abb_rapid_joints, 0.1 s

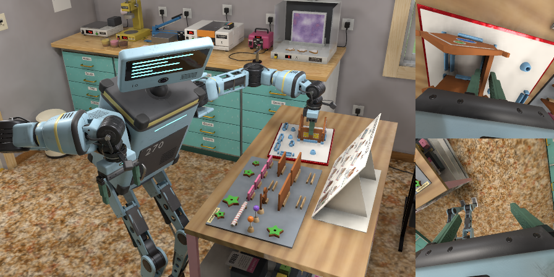R joints 33 114 16 127 123 -92 40, 328 -375 261, 0 0 -100, 0 -100 0, 110. L joints 127 83 -105 78 -87 86 17, 437 631 70, -1 -1 -100, 37 -93 0, 20. Torso joints 404. Base. Camera 1237 -962 1012, -59 64 -49, 75 66 -4
T_ROB_R: MoveAbsJ [33.4,114.5,15.6,127.2,122.7,-91.7,39.7], vmax, fine, tool0;
T_ROB_R: g_MoveTo 110.0;
T_ROB_L: MoveAbsJ [127.4,82.6,-105.3,78.4,-87.4,86.0,17.1], vmax, fine, tool0;
T_ROB_L: g_MoveTo 20.3;
Set_torso [404.0];
Set_base [0.0,0.0,0.0];

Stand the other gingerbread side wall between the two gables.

T_ROB_R: MoveAbsJ [33.4,114.4,15.6,127.2,122.7,-91.8,39.7], vmax, fine, tool0;
T_ROB_L: MoveAbsJ [128.0,82.7,-104.6,78.5,-87.7,87.2,17.2], vmax, fine, tool0;
